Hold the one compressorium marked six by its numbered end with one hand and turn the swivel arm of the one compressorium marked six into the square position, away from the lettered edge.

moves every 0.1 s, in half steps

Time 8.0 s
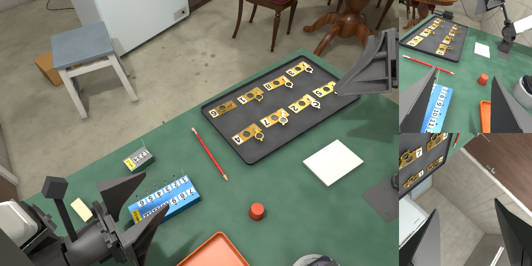C553 R557598348406530516468437430075 L470598302578514561562483424075

R500500500500500500460 L500500500500500500468
R495502504497500498460 L502492501506506509500
R488504509494500494460 L506480506517516522500
R478506517492498490460 L509468515528530538500
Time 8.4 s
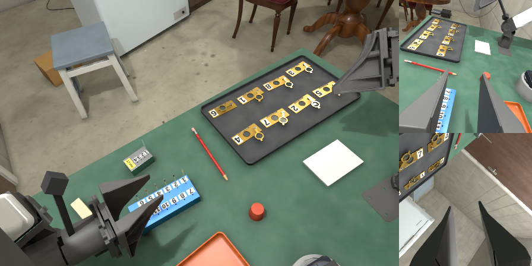C553 R555598349407533515466436431024 L471595303581517557558495419043

R470508522491498488465 L515462528539542548500
R465510526490500486500 L518466539544550551500
R462510528490502486500 L520478543545554549500
R460510530491502485500 L522490549547554546500
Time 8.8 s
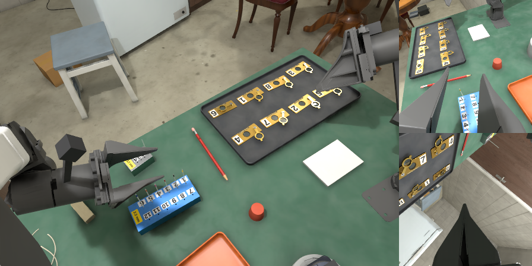C553 R549601353410543511461434436000 L474589311588532535523536410043

R459508531491502485500 L523500554548554544500
R462510531491502485500 L522506556551552543500
R463512529491502485500 L524510557551552543500
R464512527492502486500 L524516557550552540500
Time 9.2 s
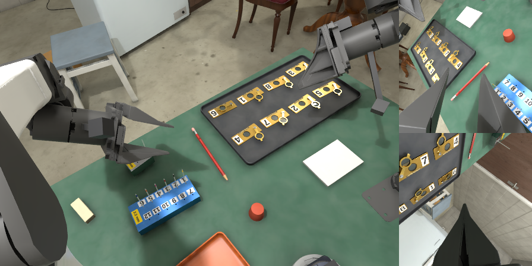C553 R543603357415551508454434441000 L478590320586546520484563424043

R463512529492502486500 L523518559550552538500
R463514529493502484500 L519522557549552535500
R464516527495504485500 L519522557550552533500
R464516527497504486500 L519524557548552532500
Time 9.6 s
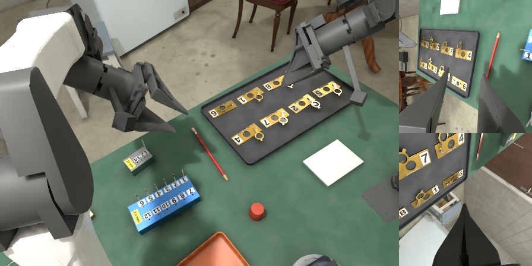C553 R535606363421561506446436445000 L483594333577564509442574467043

R466516528497504486500 L520526555547550531500
R465518530497504486500 L518528554546550528500
R464520527497504486500 L518530554544550527500
R465522526497504486500 L518532554544548527500
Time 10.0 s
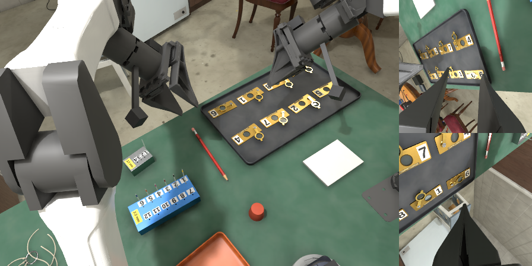C553 R529609367427568506440440448000 L486599343567574507426567508043

R465522526497504486500 L520534552544548527500
R468524525498506487500 L520534552544546525500
R469526523500506486500 L519538557543546522500
R470528522500506486500 L519540557541544521500
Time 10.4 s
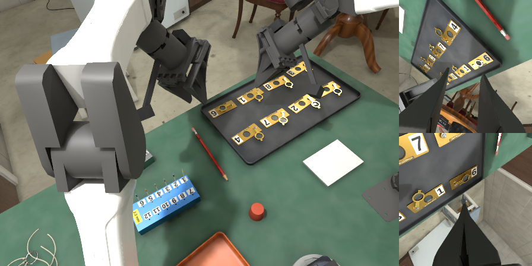C553 R522615372435575507432446451000 L490606355556582512427542553043

R470530522498506487500 L518542554540540523500
R473534521500506488500 L516544550538538521500
R475534522501506487500 L515550547538536519500
R476532520502506489500 L512552541532534517500
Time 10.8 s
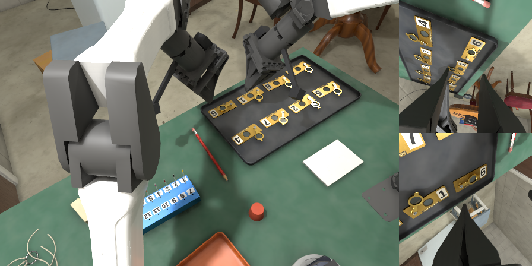C553 R518620376441580509426451454000 L493613364550584520438518576043

R478530517503506492500 L510550530527528514500
R485526512503504492500 L508538521521520511500
R489520510 L506530513514514508500
R490512508502502497500 L505516508509508505500
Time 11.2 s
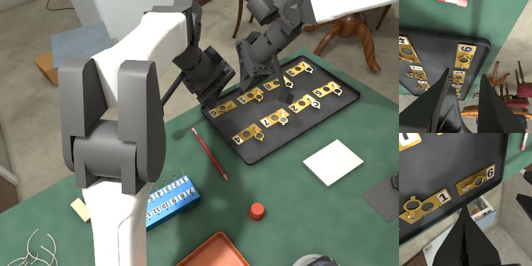C553 R515626378446583512423456455000 L495622368546585525450501587043

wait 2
L500500500
hold
R491504504497500501500 L503500502502500497500
R483508504494500501500 L510502504503498492500
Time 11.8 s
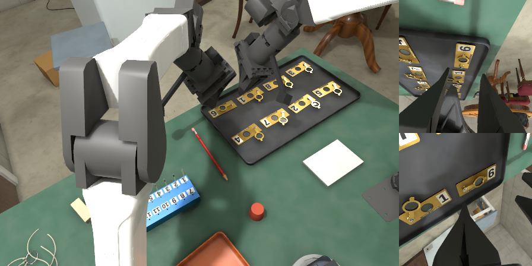C553 R515626378446583512422456455000 L495622369547584526450501586043

R472510506491498504500 L516510505504498486500
R465510511491498504500 L515518507505498484500
R458512511490498505500 L512524507508496484500
R458516511488498504500 L510526506509496482500
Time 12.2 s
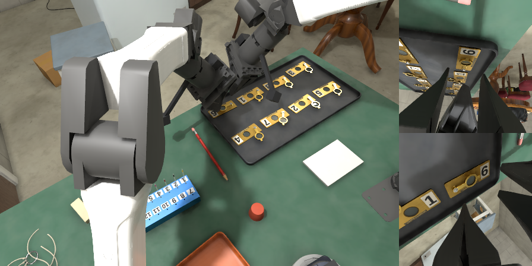C553 R509628380444583507424452457000 L498626370553580528449504586043

R457520509488498504500 L504528505507496481500
R457522504490498505500 L502528504507496481500
R470524495491498506500 L501526503506496483500
R484524488492500505500 L503522499505498489500
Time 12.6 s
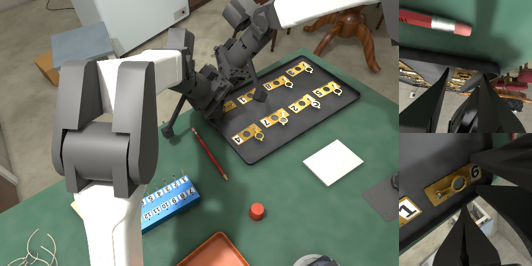C553 R501632381441581500426446459000 L499634371562571533447507585043

R494518487494500501500 L503512499503500492500
hold
hold
hold
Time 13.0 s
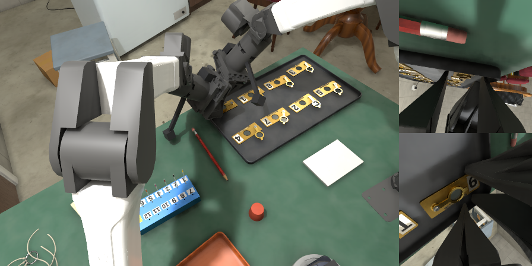C553 R500634380440580499427445460000 L499634372566567535448507585043

R502504501499502502500 L495512490496498502484
R506500506502504501500
R508502503 L496512491
R509500505503504499500 L496512491496498502496
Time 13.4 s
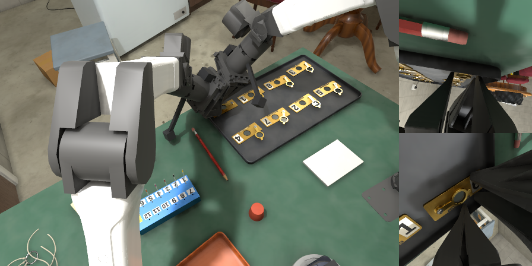C553 R501635380441580500426445461000 L499634372566567535448506585029

R506498506
hold
hold
R499498490501496503500
R498498477502494504500
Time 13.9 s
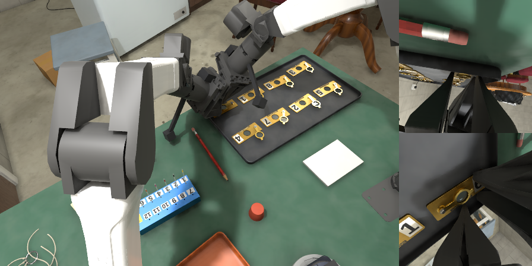C553 R502635380440580500426445460000 L499634372566566536448506585029

R504500474
R508502472498498499500
R510504476
R515504476499500497500
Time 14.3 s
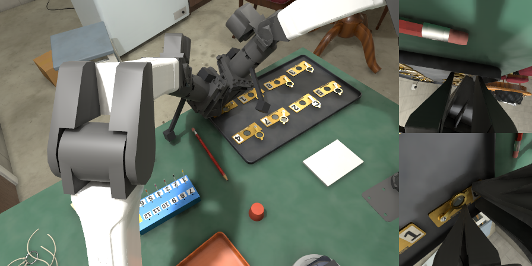C553 R502635377439579500427445459000 L499634372566566536448506585029

R523504474501500491500
R527506475504498486500
R530506478506498483500
R529508483504500482500
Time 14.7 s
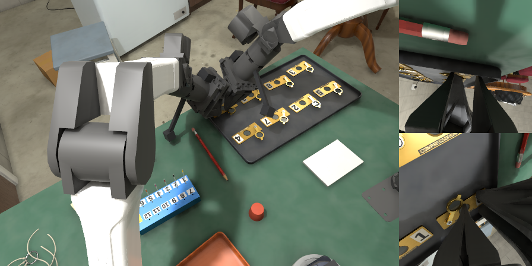C553 R505635374443582503425449457000 L499634372566566536448506585029

R527508486503500483500
R523508489501500487500
R520508491
hold
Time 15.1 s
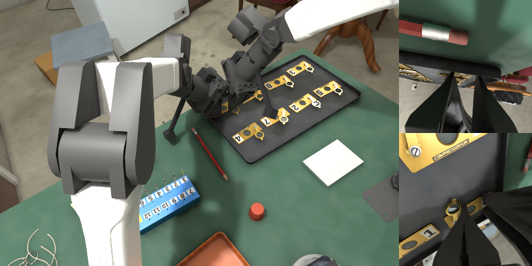C553 R508635373449586506422456456000 L499634372566566536448506585029

R512508488499498494500
hold
hold
hold
R514508492500498493500
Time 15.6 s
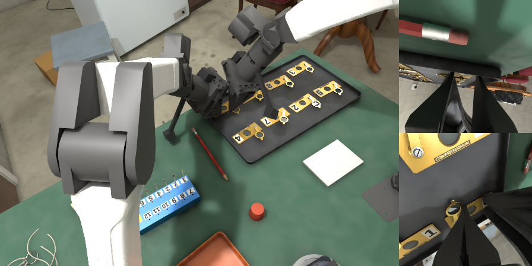C553 R508635373449586506422456455000 L499634372566566536448506585029

R519508493
R524508496500500493500
R523508498
hold
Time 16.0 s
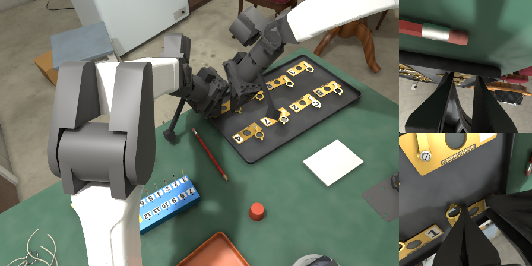C553 R510635373449586506422457455000 L499634372566566536448506585029

hold
R514506500500502493500
hold
R514504500
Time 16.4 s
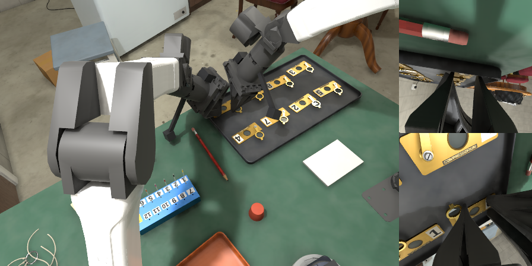C553 R510636373450586506421458455000 L500634372566566536448506585029

L495510492495498504514
R504498498499500497500 L498508496
R494490499500500500500 L497504498
R499472502 L498498499
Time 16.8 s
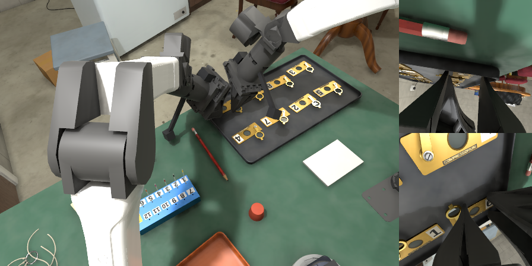C553 R510635372450586505422457455000 L500634371565567535447506585043

R507456504 L500486500497500501500
R524440508 L492458497
R539432513 L487430490
R554432519 L477416484
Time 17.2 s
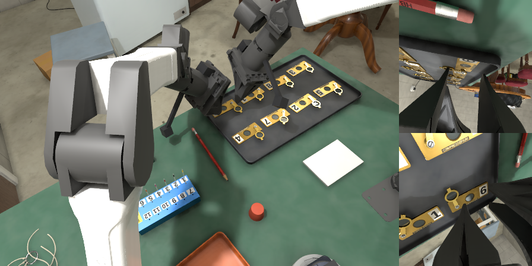C553 R514626373451587505421458455000 L498628370564569534447508584043

R558440520 L470422484
R551454513 L469440486
R537468509 L476458490
R520480505 L488474493
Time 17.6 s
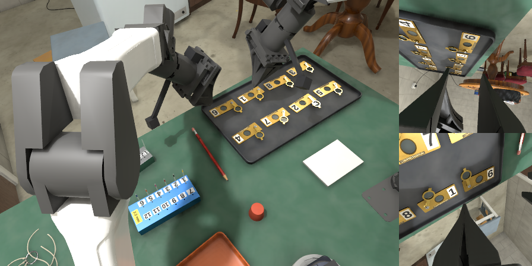C553 R523618376451587506421458455000 L493617368564569534447508584043

R508488503 L495484497
hold
hold
hold
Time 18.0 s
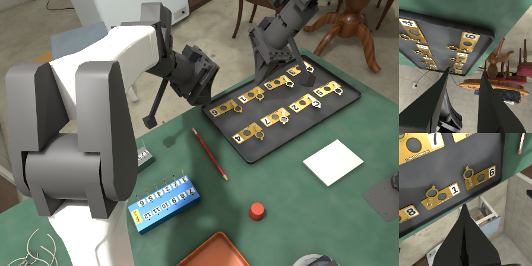C553 R525617377451587506421458455000 L492616367564569534447508584043

hold
hold
hold
hold
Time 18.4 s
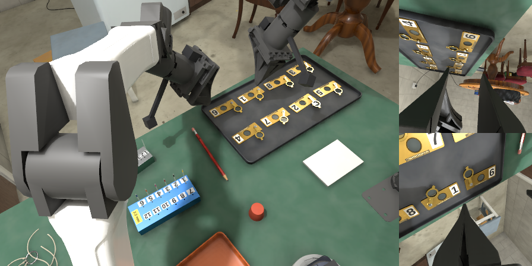C553 R525617377451587506421458456000 L492616367564569534447508584043

hold
hold
hold
hold
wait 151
done
